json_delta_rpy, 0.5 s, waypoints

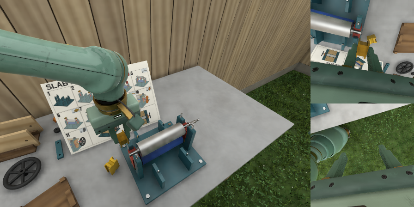R 321 -423 303, 1 1 -100, 39 -92 0, 76. L 394 64 223, 0 0 -100, -43 90 0, 25. Base. Head -6 43. Camera 153 -9 567, 73 -7 -68, -10 -100 0

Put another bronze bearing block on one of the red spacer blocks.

{"right": {"position": {"x": -0.3, "y": 0.6, "z": 0.3}}, "left": {"position": {"x": -2.2, "y": -25.3, "z": -9.4}, "rotation": {"roll": -0.4, "pitch": -0.1, "yaw": 0.0}, "grip": 0.17}, "base": {"forward": 0.1, "left": 0.0, "turn_left": 0.0}}
